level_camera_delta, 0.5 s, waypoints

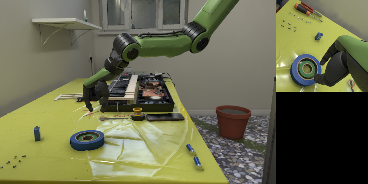R -138 206 687, 0 100 0, -96 0 29, 14, tips 15 26 124, 15 67 125, 7 43 74, -10 40 66. Camera 1091, 0 22 98, 100 1 0

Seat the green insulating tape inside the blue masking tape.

done
